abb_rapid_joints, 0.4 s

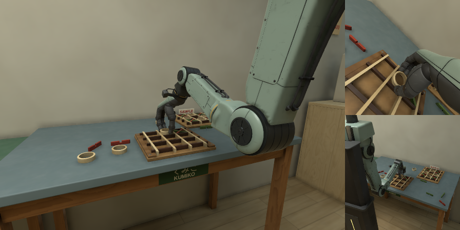R joints 9 6 108 8 -76 -12, 609 -36 47, 2 0 -100, 100 6 2, 48, tips 20 22 148, 31 89 150, 8 89 150, -14 50 72. Torso joints 676. Base. Camera -47 322 278, 84 -50 -22, -51 -86 0
MoveAbsJ [8.9,5.9,108.1,7.8,-76.4,-11.5], vmax, fine, tool0;
g_MoveTo 48.2;
Set_thumb [19.6,21.7,148.5];
Set_index [31.0,89.3,150.3];
Set_middle [8.1,88.7,150.0];
Set_ring [-14.0,50.3,71.6];
Set_torso [675.7];
Set_base [0.0,0.0,0.0];

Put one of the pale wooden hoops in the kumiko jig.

MoveAbsJ [8.9,5.9,108.2,7.8,-76.5,-11.5], vmax, fine, tool0;
g_MoveTo 50.9;
Set_thumb [19.5,20.1,148.5];
Set_index [31.0,90.4,150.4];
Set_middle [8.1,89.8,150.0];
Set_ring [-14.1,50.3,71.5];
